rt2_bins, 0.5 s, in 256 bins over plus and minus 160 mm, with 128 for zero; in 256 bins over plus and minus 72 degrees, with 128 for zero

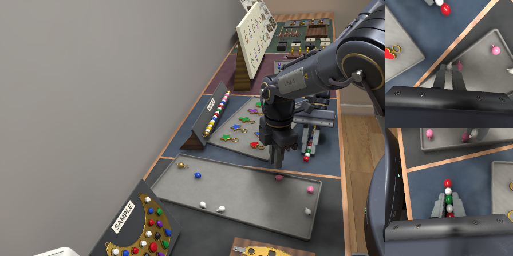R 350 -47 856, -3 57 -82, 100 4 0, 15. L 408 79 889, 4 0 -100, -74 67 -3, 13. Base. Camera 205 719 1440, 49 -69 -53, -85 -50 -14

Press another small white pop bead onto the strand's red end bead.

0 128 128 128 128 128 128 255 96 107 128 127 131 193 255 128 128 128
